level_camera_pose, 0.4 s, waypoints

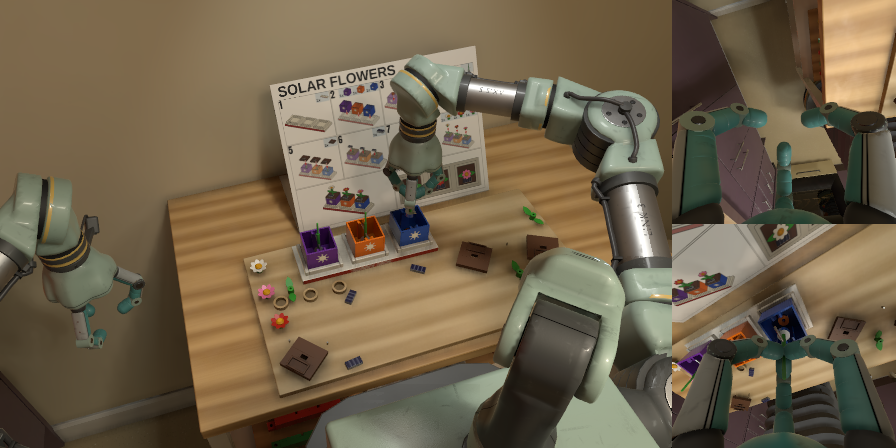R 116 722 744, 1 100 -1, 76 -1 -65, 2, tips 0 -9 132, 8 4 132, -8 4 132. L -365 701 476, 0 100 0, 82 -1 57, 42, tips 0 29 133, 25 -14 133, -25 -14 133. Base. Camera 847, -2 73 69, 100 3 0
R529680436501600499576499435002t500500500i500500500m500500500 L409675369500600500582499557042t500500500i500500500m500500500 B500500500

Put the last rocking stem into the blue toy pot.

R529684436501600499572499431000t500501499i496498497m504498497 L409675369500600500582500558043t500500501i501500500m499500500 B500501500
